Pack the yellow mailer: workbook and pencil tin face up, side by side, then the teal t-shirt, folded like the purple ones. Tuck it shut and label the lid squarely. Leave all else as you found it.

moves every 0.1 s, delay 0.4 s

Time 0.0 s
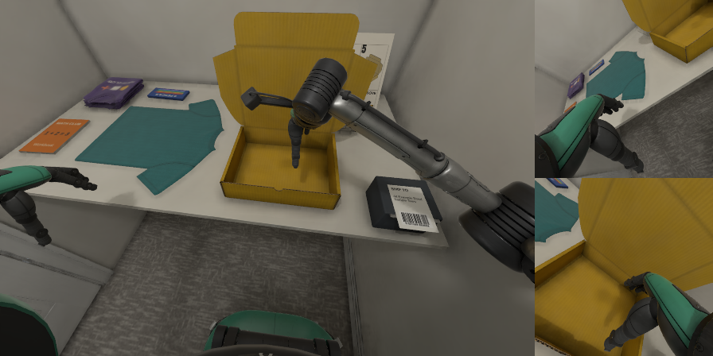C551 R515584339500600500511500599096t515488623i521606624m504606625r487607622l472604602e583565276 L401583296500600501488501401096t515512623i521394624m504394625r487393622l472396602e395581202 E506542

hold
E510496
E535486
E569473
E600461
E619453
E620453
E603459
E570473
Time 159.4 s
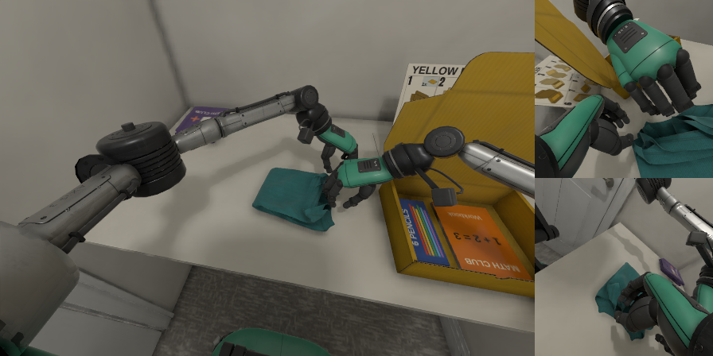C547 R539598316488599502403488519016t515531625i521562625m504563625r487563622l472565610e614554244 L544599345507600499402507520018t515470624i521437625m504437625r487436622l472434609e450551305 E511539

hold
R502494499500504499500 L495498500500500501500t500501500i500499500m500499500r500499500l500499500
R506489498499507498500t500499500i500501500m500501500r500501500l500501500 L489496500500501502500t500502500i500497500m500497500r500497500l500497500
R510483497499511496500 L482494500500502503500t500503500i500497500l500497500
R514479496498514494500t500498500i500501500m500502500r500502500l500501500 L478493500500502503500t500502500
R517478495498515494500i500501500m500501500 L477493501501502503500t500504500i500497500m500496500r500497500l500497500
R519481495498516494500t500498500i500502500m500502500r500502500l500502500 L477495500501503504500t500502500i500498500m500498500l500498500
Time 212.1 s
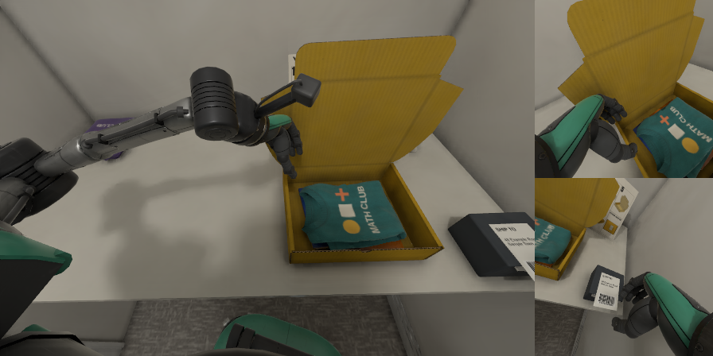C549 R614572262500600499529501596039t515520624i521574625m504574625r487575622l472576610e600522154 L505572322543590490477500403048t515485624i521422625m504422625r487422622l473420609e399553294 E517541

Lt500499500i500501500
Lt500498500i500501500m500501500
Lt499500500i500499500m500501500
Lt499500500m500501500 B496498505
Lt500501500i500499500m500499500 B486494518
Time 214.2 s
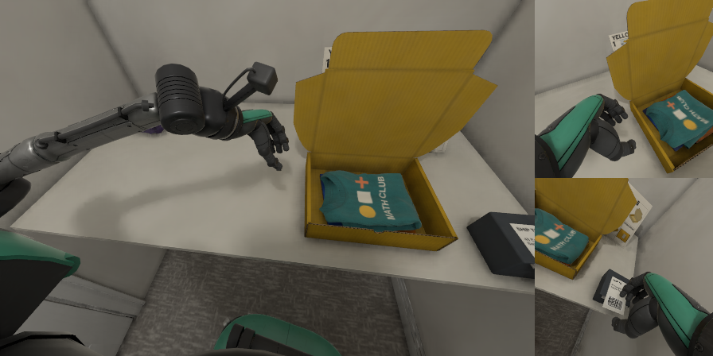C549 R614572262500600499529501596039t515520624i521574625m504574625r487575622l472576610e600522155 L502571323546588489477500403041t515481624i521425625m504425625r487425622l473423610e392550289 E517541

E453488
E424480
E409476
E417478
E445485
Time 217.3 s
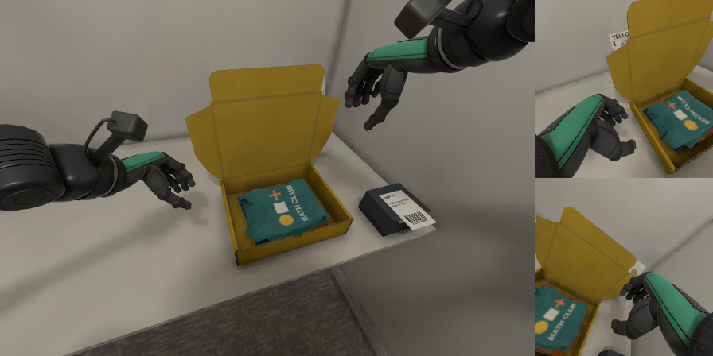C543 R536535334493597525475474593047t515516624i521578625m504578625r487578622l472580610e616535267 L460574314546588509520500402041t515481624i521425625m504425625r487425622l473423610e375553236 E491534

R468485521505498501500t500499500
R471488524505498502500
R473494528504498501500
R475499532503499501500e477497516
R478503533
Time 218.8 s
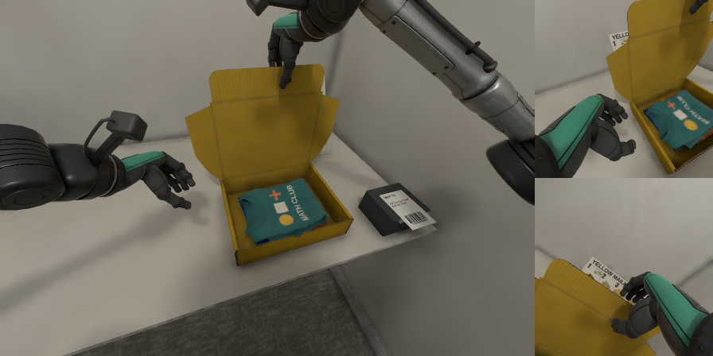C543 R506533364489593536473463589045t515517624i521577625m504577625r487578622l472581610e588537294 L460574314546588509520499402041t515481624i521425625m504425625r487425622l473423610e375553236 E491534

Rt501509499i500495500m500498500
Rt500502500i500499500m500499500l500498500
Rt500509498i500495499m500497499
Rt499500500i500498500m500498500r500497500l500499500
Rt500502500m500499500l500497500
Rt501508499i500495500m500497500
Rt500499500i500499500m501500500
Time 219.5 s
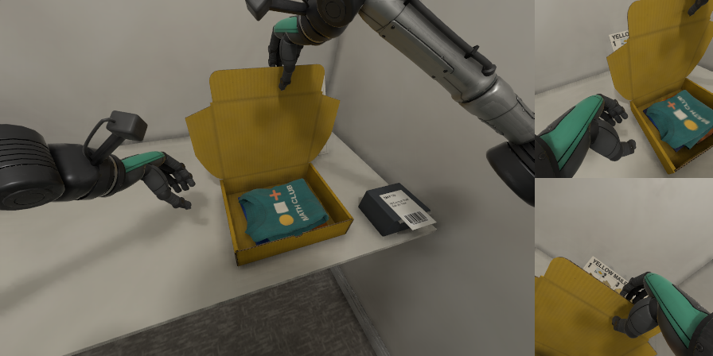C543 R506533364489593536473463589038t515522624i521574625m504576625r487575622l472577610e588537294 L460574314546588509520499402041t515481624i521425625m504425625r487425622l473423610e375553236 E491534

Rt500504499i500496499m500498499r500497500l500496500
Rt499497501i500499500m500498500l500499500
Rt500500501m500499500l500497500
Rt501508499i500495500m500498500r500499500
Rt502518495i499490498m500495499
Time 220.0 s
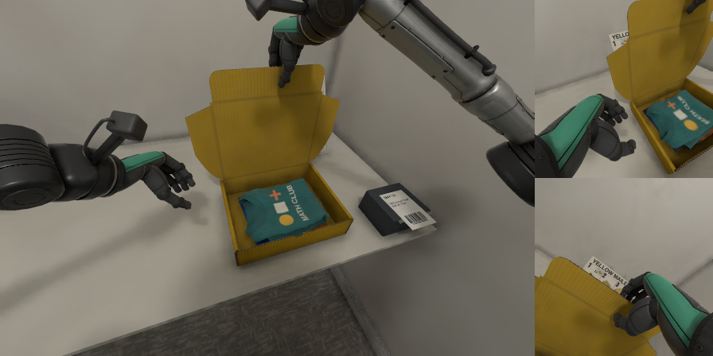C543 R506533364489593536473463589030t515527623i521570625m504573625r487572622l472574610e588537294 L460574314546588509520499402041t515481624i521425625m504425625r487425622l473423610e375553236 E491534

Rt500498500i500501500m500500501
Rt499499500i500499500m500499500r500497500l500497500
R500500500t499491503i500504501m500500501
Rt499499502i500498501m500495500r500495500l500495500
Rr500496500
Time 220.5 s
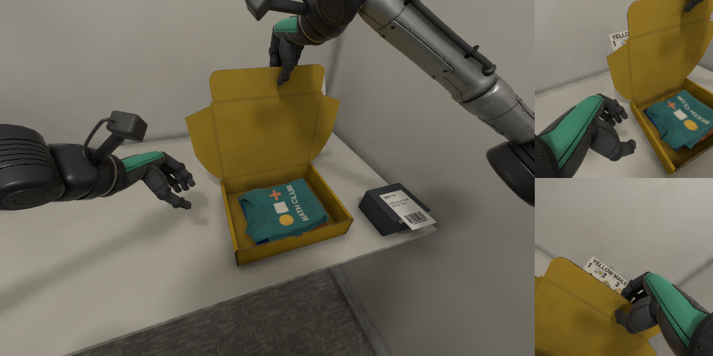C543 R506533364489593536473463589013t516537621i521562624m504569625r487570622l472571610e588537294 L460574314546588509520499402041t515481624i521425625m504425625r487425622l473423610e375553236 E491534

Rm500495500
Rt501505499i500497499m500499500
Rt500503500i500497500m500498500r500497500l501497499
Rt500503499i500498500m500499500
Rt501509497i500495499m500497499l500498500
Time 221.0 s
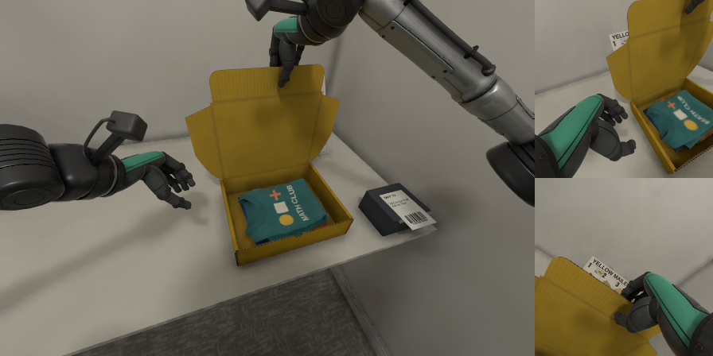C543 R506534364489593536473463589019t515530625i521563626m504565625r487564622l472566610e588537294 L460574314546588509520499402041t515481624i521425625m504425625r487425622l473423610e375553236 E491534

Rt500500499i500499500m500499500
Rt500504499i500497499m500499500r500497500l500497500
Rt499496502i500500501m500499501l500498500
Rt500500501i500498500m500495500l500497500
R500500499t500498501i500501500m500499500
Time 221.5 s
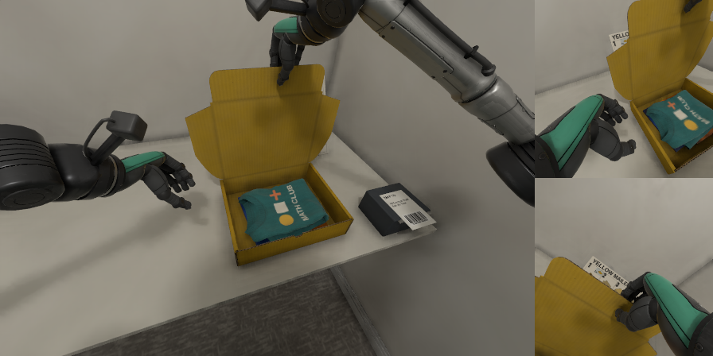C543 R506534364489593536473463589007t516538623i521558625m504562625r487561622l472563609e588537294 L460574314546588509520499402041t515481624i521425625m504425625r487425622l473423610e375553236 E491534

Rt501509497i500494498m500497498
Rt502517494i500491497m500496498
R500500500t502521492i499489496m500494498r500495500l500495500
Rt502517493m500496499l501497499
Ri499490496l501496499
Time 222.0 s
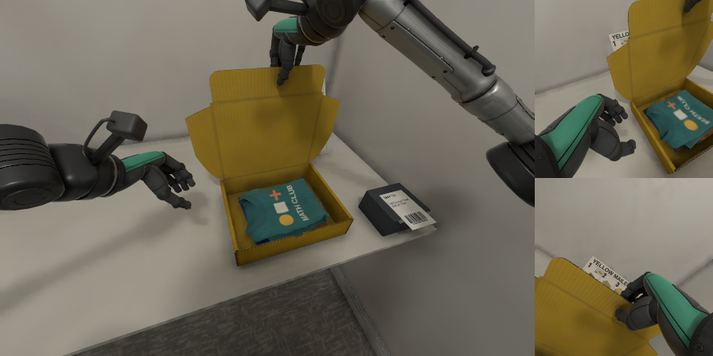C543 R506534364489593536473463589006t515537624i521557625m504559625r487558622l472560609e588537294 L460574314546588509520499402041t515481624i521425625m504425625r487425622l473423610e375553236 E491534

Rt502516493m500497499r501496498l502496499
Rr501495498l501497499
hold
Rt502517493r500497499
hold
Rr501496498
hold
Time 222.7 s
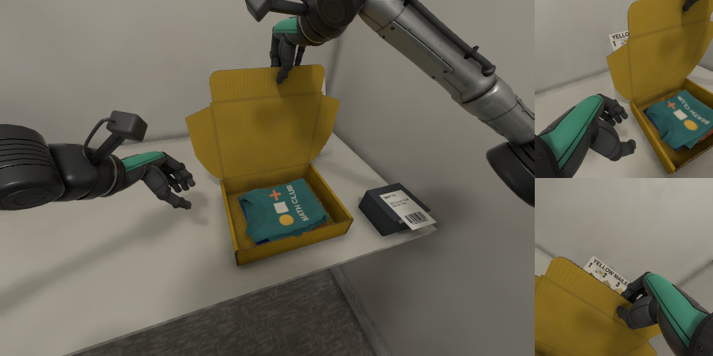C543 R506534364489593535472463589000t515541623i520554624m504555624r488555622l472559609e588537294 L460574314546588509520499402041t515481624i521425625m504425625r487425622l473423610e375553236 E491534

hold
R501500498504501501500
R502501496508501502500
R502501494509500503500
R502502494509500503500
R502502495509501503500r500497499
R502503495509501503500
R501503496509501503500e511505492
R501504495509501503500
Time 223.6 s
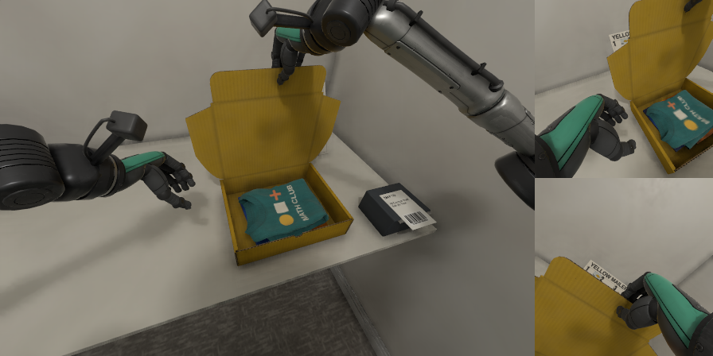C543 R506534362485587546473451583000t516541623i520554624m504555624r488555622l472560609e593540291 L460574314546588509520499402041t515481624i521425625m504425625r487425622l473423610e375553236 E491534

R501505495509501503500
R501505496509500503500
R501506497509501503500
R501507497509501503500
R501507497509501503500
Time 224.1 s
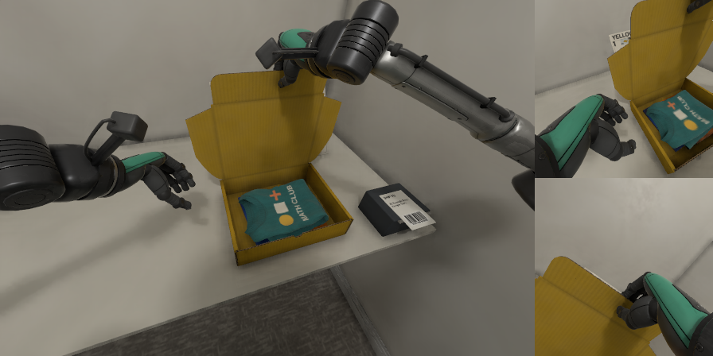C543 R507535360481576561477436573000t515541623i520554624m504555624r487556622l472561610e598544287 L460574314546588509520500402041t515481624i521425625m504425625r487425622l473423610e375553236 E491534

R501508497509501503500
R501509498509501503500t502516494r501495498
R500510498509501503500
R500510499509501503500
R500511499508501503500
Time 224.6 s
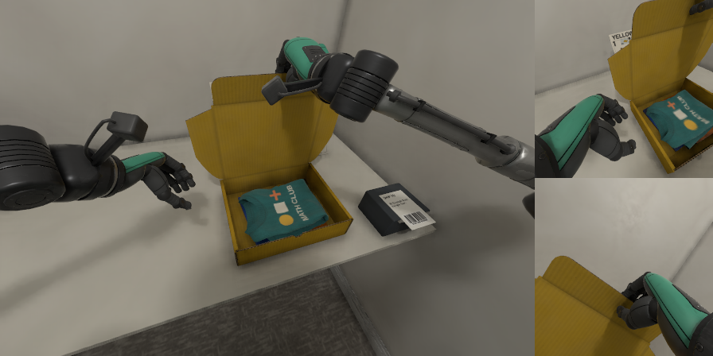C543 R508535358477565572480424562000t515541622i520555624m504556624r487556622l472562610e602548283 L460574314546588509520500402041t515481624i521425625m504425625r487425622l473423610e375553236 E491534

R500512499508501503500
R500512499508501503500
R499512500508501504500t502514494i500489496e501510496
R499513501508501504500
R499513501508500503500
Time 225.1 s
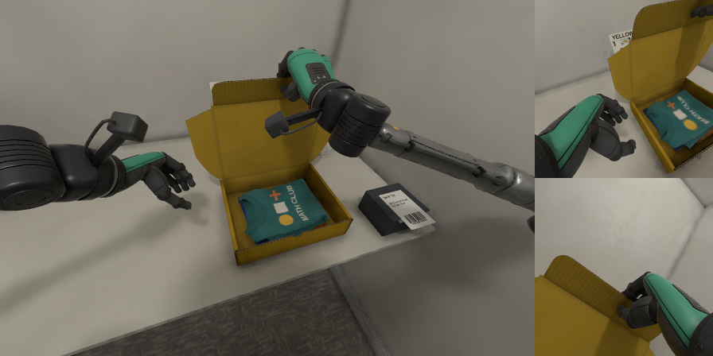C543 R508536356474551582484414548000t515542622i520555625m504556624r487556622l472562610e604553280 L460574314546588509520500402041t515481624i521425625m504425625r487425622l473423610e375553236 E491534

R499513500508500503500
R499513500508500503500t501513495i499487495m501495498
R499513500508500504500
R498512501507500504500
R498511501507500503500
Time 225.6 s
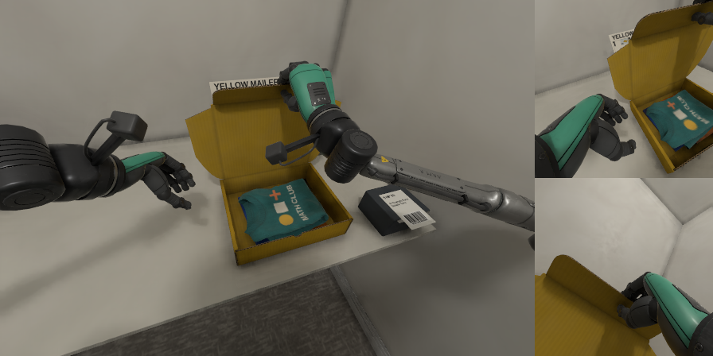C543 R509539355472533590489406531000t516543622i522556625m504557624r487556623l472561609e605558277 L460574314546588509520500402041t515481624i521425625m504425625r487425622l473423610e375553236 E491534

R498509501
R498507501501500501500
hold
hold
hold
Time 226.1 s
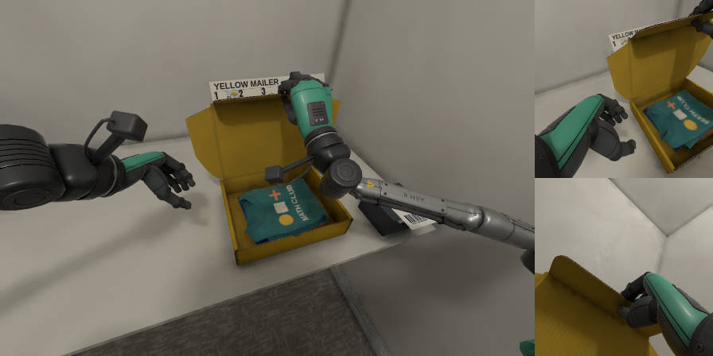C543 R509541354471520594493402519000t515543622i522555625m505556624r488556622l472558609e605563275 L460574314546588509520500402041t515481624i521425625m504425625r487425622l473423610e375553236 E491534

R496509503498500500500t501507498i499494498m500497499r500497499l501499500
R495513504497500500500t500501500i500499500m500499500r500499500l500500501
R496513504t500499500i500501500m500501500r500501500l500501500
R498510503t500500499i500499500m500499500r501500500l500501500
R498508501t500499499i500499499m500500499r500500499l500501499
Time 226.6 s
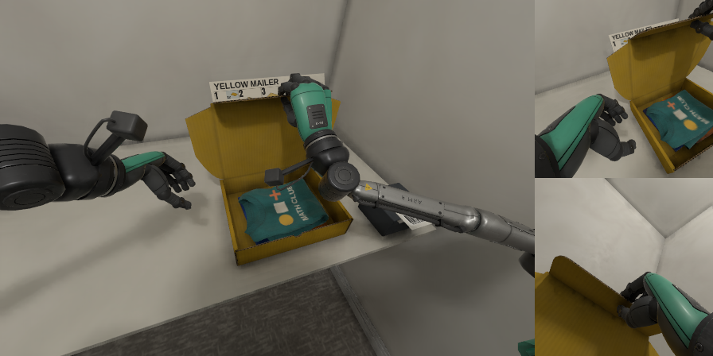C543 R509541354471520594494402519000t515543623i522556625m505556624r487556622l472558609e604563275 L460574314546588509520500402041t515481624i521425625m504425625r487425622l473423610e375553236 E491534

R499509500i500497499m500498499r500498499
R499509499t500493501i500503499m500504499r500505499l500507500
R499510500498500500500t500494501i500501498m500502499r501506499l500505500
R499510500t500488501i499507498m500509499r501509499l500509500
R499509499t500494502i499502499m500504500r500505498l500503500
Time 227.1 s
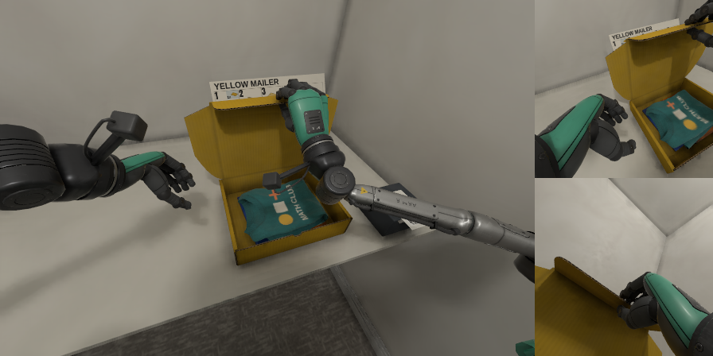C543 R508545355471521593494402520003t515542622i522560626m504560625r487559623l472559609e604564275 L460574314546588509520500402041t515481624i521425625m504425625r487425622l473423610e375553236 E491534

R499510499t500490501i498506499m500508500r500508498l500507500
R499510499t500493501m500506500r500506498
R499511500498500499500t500491500i499505499m500508499r500508499l501506500
R500510500l500506500
R500509501t500496500m500502500r500503500l501505500
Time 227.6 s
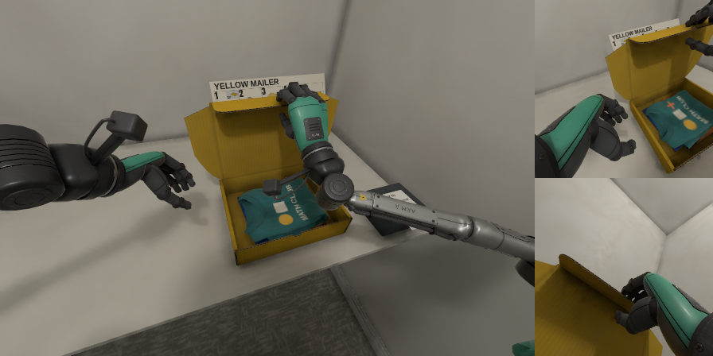C543 R508548353471522593494402521029t515528624i521573625m504573625r488572621l472570609e604565274 L460574314546588509520500402041t515481624i521425625m504425625r487425622l473423610e375553236 E491534

R499508501t500498500i500496500r500500501
R499508501i500493500m501497500
R500508501i500492500m501495500r500498501l500499500
R499508502i501490500m501494500r500496501
R499508502498500499500i501489500m500493500r500495500l500498500
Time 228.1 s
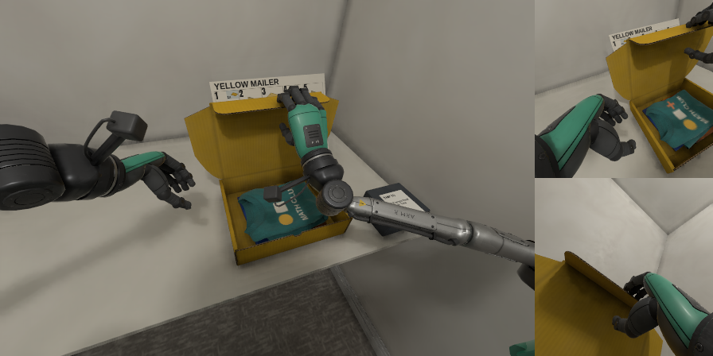C543 R509551353471522593494403522045t515521624i520581625m504581625r487580620l473578609e604566273 L460574314546588509520500402041t515481624i521425625m504425625r487425622l473423610e375553236 E491534

R499508502i500489500m500493500r501495500
R499508502i500489499m500493500r501495500
R499508502i500489499r500498500e500499501
R499508502m500494499e500498501
R499509502
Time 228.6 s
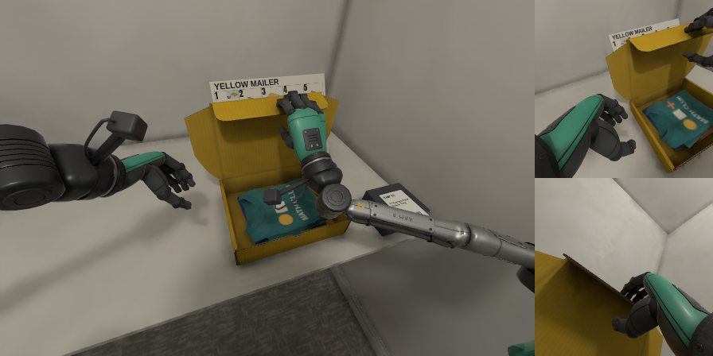C543 R509553353471523593493403522041t515521624i521577626m504577625r488575621l473576609e604567272 L460574314546588509520500402041t515481624i521425625m504425625r487425622l473423610e375553236 E491534

R499509503498500500500i500491498r500501500
R499509503m500494499
R499508503498500499500
R499508503i500494499
R499507503i500495499m500497499
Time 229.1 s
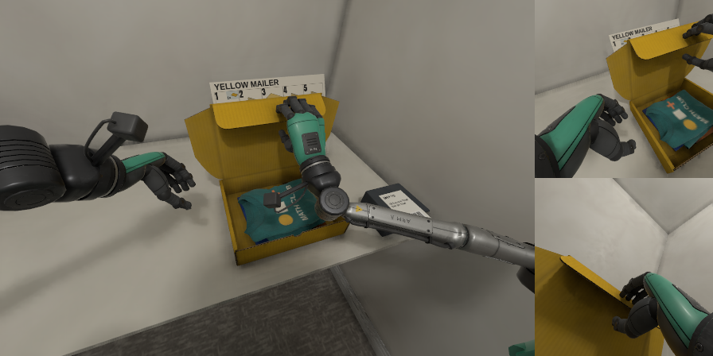C543 R508555353471523593494403522038t515521624i521572625m504575626r488574621l473576609e604567273 L460574314546588509520500402041t515481624i521425625m504425625r487425622l473423610e375553236 E491534

Ri500496499
R500504502i500497499m500498499
Rm500499499
Ri500498500
Ri500498500m500499500
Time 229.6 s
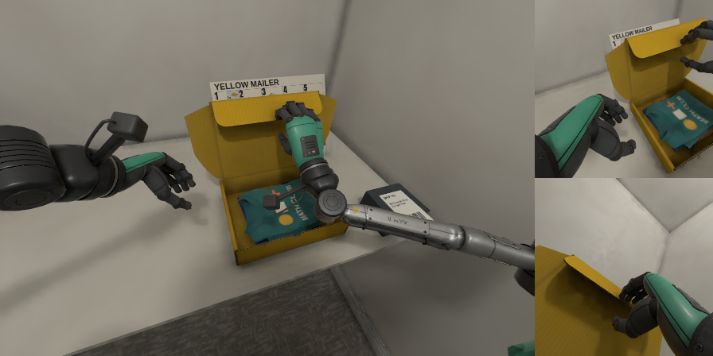C543 R508557354471524593493403523036t515521624i521570625m504573625r488574621l473576609e604568273 L460574314546588509520500402041t515481624i521425625m504425625r487425622l473423610e375553236 E491534

Ri500498500m500500501
Ri500498500
Ri500499500
Rm500499499
hold
R500501502
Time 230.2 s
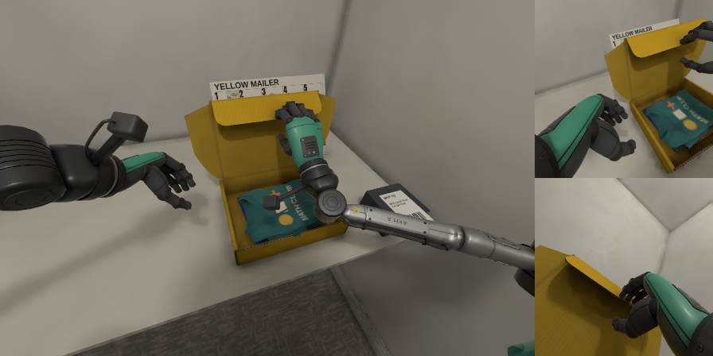C543 R508558354471524593493403523037t515521624i521572625m504574626r488574621l473576609e604568272 L460574314546588509520500402041t515481624i521425625m504425625r487425622l473423610e375553236 E491534

R500499503
R500496503i499498500
R500494501
R500493500i499498500
R501492500m500500501
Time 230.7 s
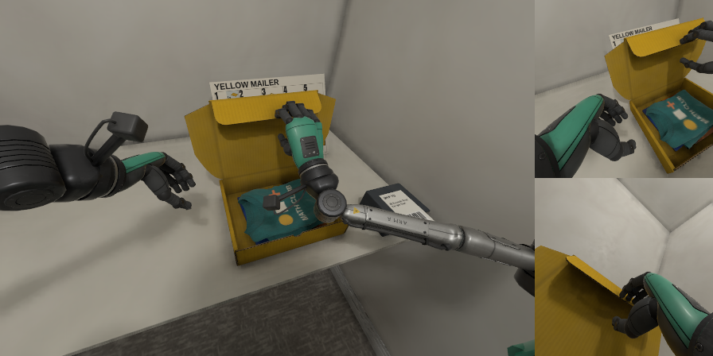C543 R508557354471525593493403523038t515521624i521573625m504574625r488574621l473576609e604567273 L460574314546588509520500402041t515481624i521425625m504425625r487425622l473423610e375553236 E491534

R501491500
R500491501i500498499m500501500
R500492502
R500492502
R500491503m500499500
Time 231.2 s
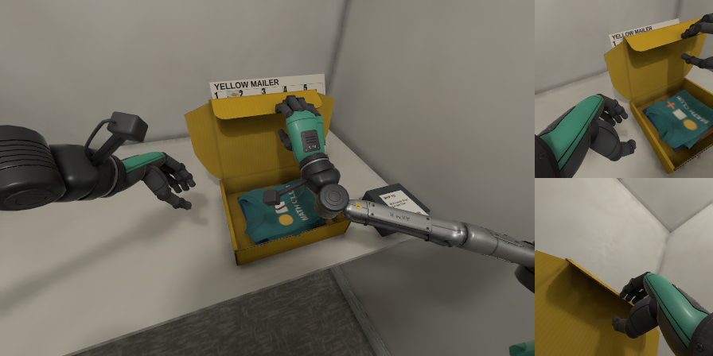C543 R508553354471525592493403524038t515521624i520573626m504574626r488574621l473576609e604566273 L460574314546588509520500402041t515481624i521425625m504425625r487425622l473423610e375553236 E491534

R499491504i501499500
R499492504
R498493504i501500500
R498494504
hold
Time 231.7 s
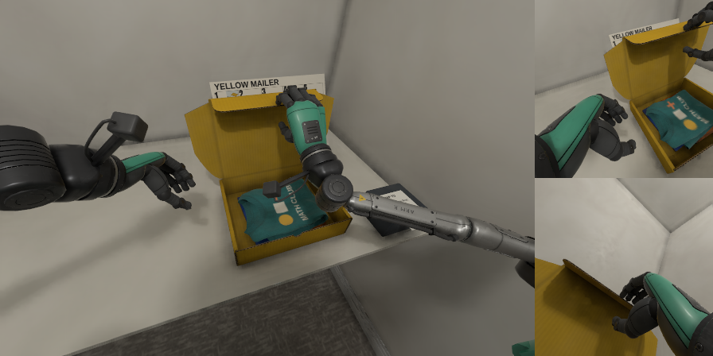C543 R508549355471525592493403524038t515521624i521572625m504574625r488574621l473576609e604565274 L460574314546588509520500402041t515481624i521425625m504425625r487425622l473423610e375553236 E491534

Ri499500500
hold
hold
hold
Ri500499501
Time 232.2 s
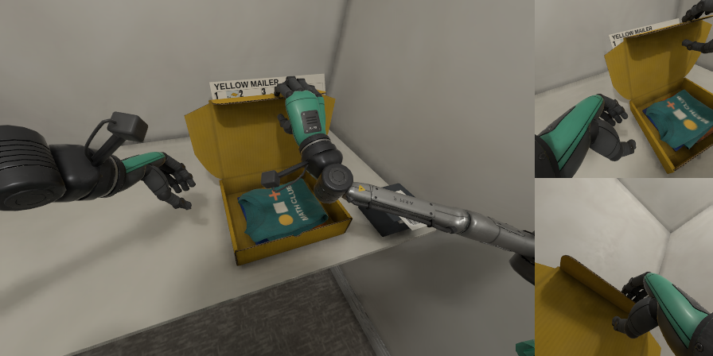C543 R507546356471525592493403524038t515521624i521573625m504574625r488574621l473576609e603565275 L460574314546588509520500402041t515481624i521425625m504425625r487425622l473423610e375553236 E491534

hold
R501500500
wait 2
R502499492499500500500t500499500 L499498503500499499500
R505497484497500500500i500500499m500501500r500501500l500501500e510492495 L497497507501497497500i500499500m500499500r500499500l500499500
R508494476496500499500i500501499e514487492 L495495511502496494500
R509493474494501499500t500499500 L494495513502495493500
R506494482492502503500 L495495512502495495500
R503497494491502508500 L497496509502497497500
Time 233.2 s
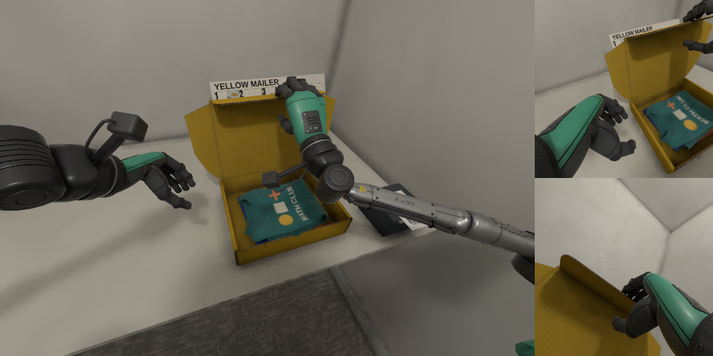C543 R508546354471526592493404525038t515520624i521573626m504574625r488574621l473576609e605563274 L460574315547588510521499402041t515481624i521425625m504425625r487425622l473423610e375553236 E491534

R502499501490503511500 L497497507501498497500
R502500502490504512500 L497498506
R504500503490504512500m500499500 L497499504501498498500
R505500503490504511500 L498498504501498498500t500501500
R507500503489504511500 L498498503501498498500
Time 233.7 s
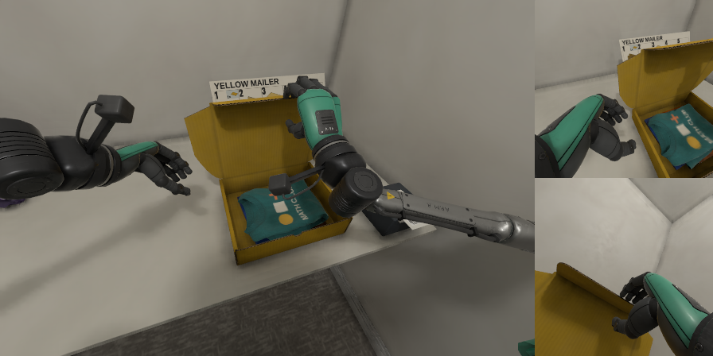C543 R511544345471536589500407538040t515519624i521574625m504575625r488575621l473577609e608560272 L458571321554583516528500404042t515481624i521424625m504424625r487424622l472422610e375553235 E491534

R507501504489503511500 L498498503501498498500
R508501504490503511500e499497502 L498499503501498498500
R509501504490504512500m500498500e500497502 L498499503501499498500
R510501505490504512500 L498499502500499498500
R511502506490504511500 L498499502500498498500l500499500
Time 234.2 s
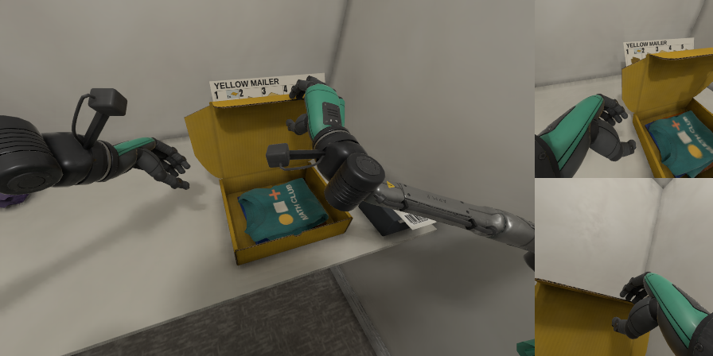C543 R514545347467547582524420556040t515519624i521574625m504576625r488575621l473577609e605562274 L456570324557580519532500405042t515482624i521424625m504424625r487424622l472422610e375553235 E491534

R512502506489504511500 L498499502501498498500
R512502506489504511500t500499500i500501500r500501500l500501500 L498499502501498498500
R512503506490504511500 L498499501501498497500
R513503507490503512500m499499500 L498499502
R514503507490503512500 L499499502501498498500
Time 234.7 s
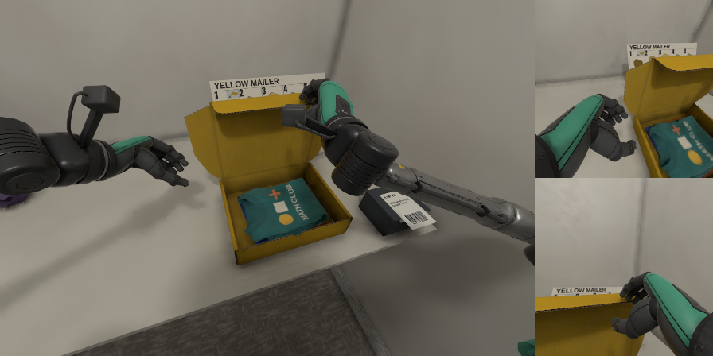C543 R519546349462554575543439567040t515519624i521574625m504575625r488574621l473577609e606561274 L455569325559577522534500406042t515482624i521424625m504424625r487424622l472422610e375553234 E491534

R515503507489504511500m499500500 L499499502501498498500
R515504508489504511500m499501500 L498499502500498498500
R514504508490504511500m499502500e506494495 L498499503500498498500m500499500r500499500
R515504508490504511500e506494495 L498499504501498498500
R516503508490503512500m500502500 L498499504501499498500
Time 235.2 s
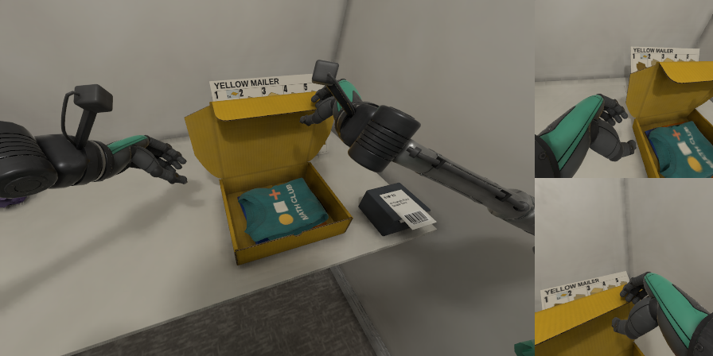C543 R526547352454559566558463573040t515519624i521575625m504573625r488575621l473577609e608560272 L454569326562575525538500407043t515482624i521424625m504424625r487424622l472422610e374553232 E491534

R516505508489503512500m501501500 L498499504500499498500
R516504509490503511500 L498497505501498497500
R517503509491500509500 L498497506501497497500
R519504509493496507500i500501500r500501500l500501500 L497497506501497496500
R524505513496491504500 L497496508502496495500
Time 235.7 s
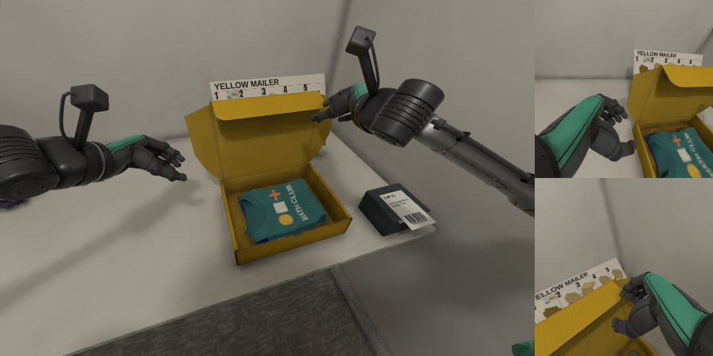C543 R533550356445560558567491573041t515519624i521575625m503575625r488575621l473577609e611558270 L453568328564572527540499408043t515482624i521424625m504424625r487423622l472422610e374553232 E491534

R529506517498487502500t500499500 L496496510502495494500
R532507521500485501500 L495496512502494493500
R533508523500485501500m500501500 L494496513502494493500
R529509524500485501500 L494495515503494493500
R523509524501485501500 L494494517503494493500
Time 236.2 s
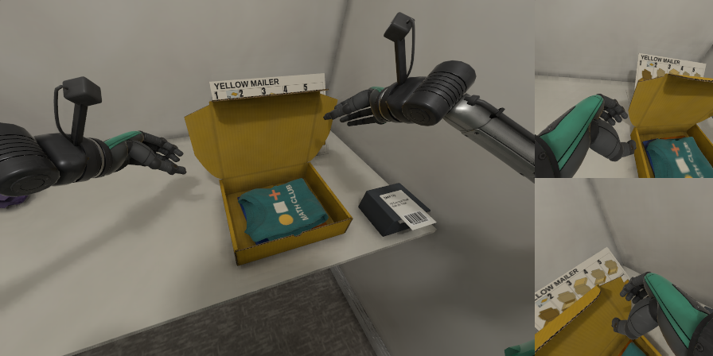C543 R544553362433559544559507580042t515518624i521576625m504575625r488576621l473578609e617553262 L452566333568566534546498411043t515482624i521424625m504424625r487423622l472422610e375554232 E491534

R512510523500485501500 L495493518502494493500
R502510522500485501500 L495493518502495493500
R495510522500486501500 L496494518502495494500
R492510522500488501500 L498494517502495495500e505505511
R492507518500491501500 L499494514502496496500
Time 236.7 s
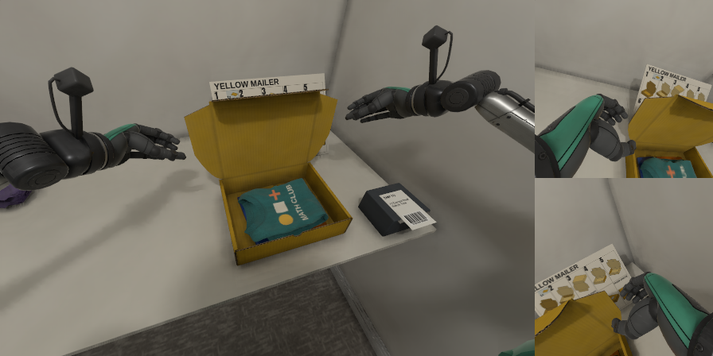C543 R557557373421557523534508594043t515518624i521576625m504576625r488576621l473578609e616554263 L449563341571555543555495417043t515482624i521424625m504423625r487423622l472422610e376558235 E491534

R494505513500494500500 L500496510501498497500
R497502506 L500498505501499498500
hold
hold
hold
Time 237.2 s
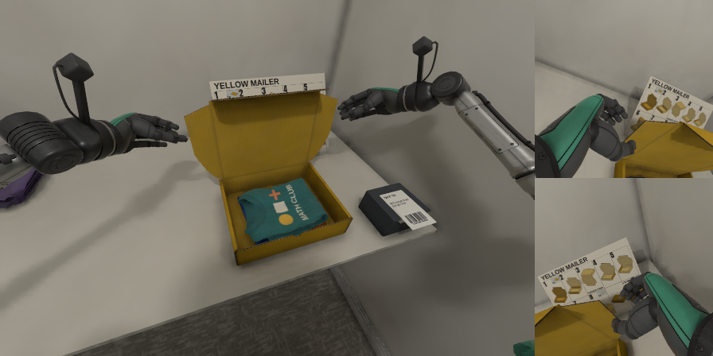C543 R553561383417556506513509599043t515518624i521576625m504576625r488576621l473578609e605560276 L448560349573547550560492420043t515482624i521424625m504423625r487423622l472422610e379560240 E491534

hold
R498500498m500499500 L502500500m500501500r500501500
R495501496t500502500i500498500m500498500r500498500l500498500 L505501500t500498500i500502500m500503500r500503500l500501500
R492501494501500501500t501505500m500499500 L510503500501500501500t500496500m500501500l500502500
R490501493502500501500t500502500m500498500l500497500 L513504500502500501500t500498500m500502500l500500499
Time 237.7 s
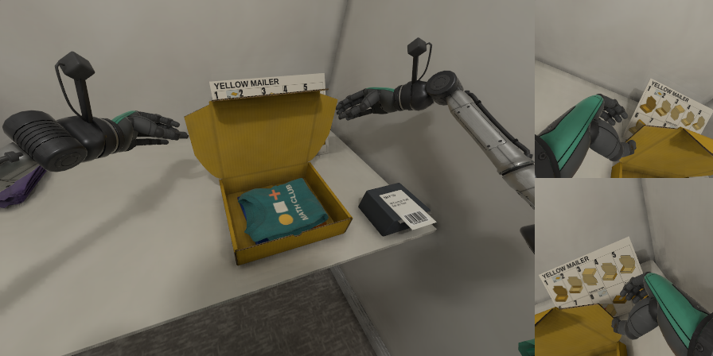C543 R553561383417556506513509599043t515518624i521576625m504576625r488576621l473578609e604560276 L448560350573546550560492421043t515482624i521424625m504424625r487423622l472422610e379560240 E491534

R488502492502500500500t500503500m500499500r500498500 L514504500502500500500t500497500i500501500r500502500l500503500
R488502492502500500500t500508499i500496500m500497500r500497500l500497500 L513504500502500500500t501491498i500505499m500503499r500503500l500503500
R489502492502500501500t500502500i500497500m500497500e506499493 L512503500t500501500i500500501m500501500
R491501493502500501500t500505499i500497500m500498500r500498500 L511503500501500501500t500495499i500503500m500502500l500502500
R493501494t500498500m500499500 L509502500t500502501i500501500
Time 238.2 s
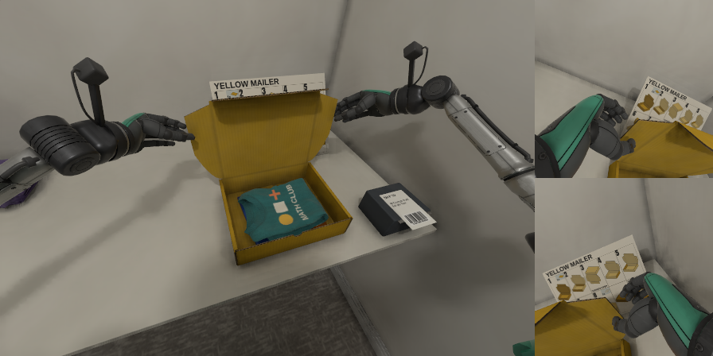C543 R549562380417555508514507599038t515521624i521574625m504574625r488574621l473575609e606561274 L453561350573546551560494420038t515479624i521426625m504426625r487426622l472423609e381563242 E491534

R495501496t500503500i500499500 L506502500501500500500t500497500i500503499m500501500l500501500
Rt501508499i500496500m500498500 Lt501492498i500505499m500502499
Rt500500501i500499500m500499500 Lt500502500i500500501m500501500
Rt500495501i500501500 Li500498501
Rt499496501i500501500r500497500l500496500 Lt499503502i500500501m500503501r500503500l500503500
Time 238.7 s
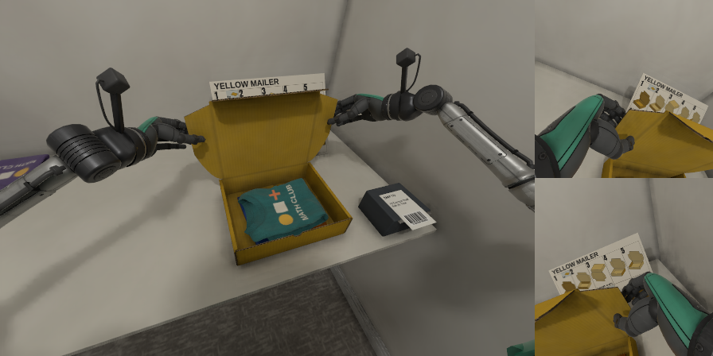C543 R544563377417554509514504599029t515526624i521570625m504571625r488571621l473573609e608561271 L458563350572545552560496420030t515475624i521430625m504428625r487429622l472427609e384566245 E491534

Rt500504499i500498500m500499500 Lt500496500i500503499m500501500
Rt500501500i500499500m500498500r500499500l500498500 L500500500t500499500i500502499m500501500l500502500
Rt500503499i500499500m500499500r500499500l500499500 Lt500496499i500503499m500502499l500501500
Rt500508498i500497499m500498499r500496500l500497500 Lt501492498i500506499m500503499r500504500l500504500
Rt500502500i500496500m500496500 Lt500498500i500503500m500504500
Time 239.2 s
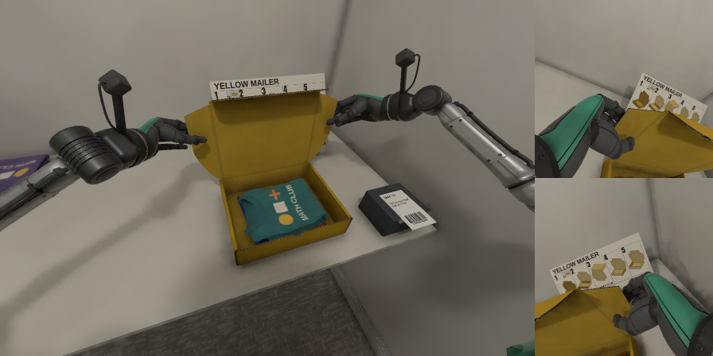C543 R544563377417554509513504599026t515528624i521568625m504570625r488569621l472570609e608561271 L458563350572545552560496420026t515473624i521433625m504431625r487431622l472429609e384567245 E491534

Lt500496499m500501500
Rm500497501 Lt499504501i500498501m500500501
Rt501505499i500498500m500500499 Lt500499500i500500501
Rt500499500i500500501m500499500 Lt501492498i500505499m500503499
Rt500504499i500498499 Lt502482495i500510497m500506498
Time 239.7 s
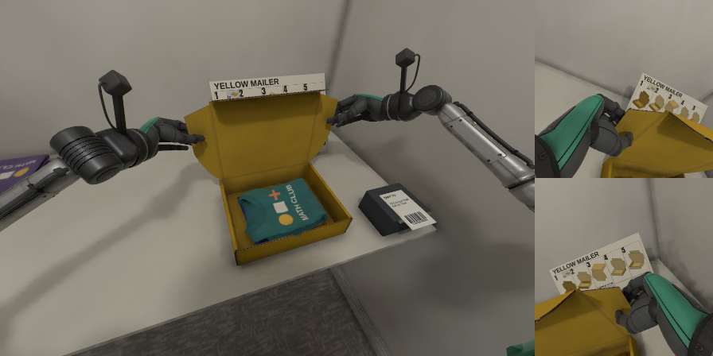C543 R544563377417554509513504599019t515531624i521565625m504565625r488565621l472567609e608561271 L458563350572545552560496420018t516468623i521436625m504434625r487435622l472433609e384567245 E491534

Rt499496501i500501500 Lt501486496i500508497
Rt500500501i500498500m500497500r500497500l500497500 Lt500493498i500504499m500503500r500503500l500503500
Rt500501500i500498500m500499500 Lt500494498i499504499m500502500r500506500l500506500
Rt500501500i500499500m500499500r500499500l500498500
Rt500505499i500498499m500499500l500499500 Li500505499m500503499r500504499l501505500
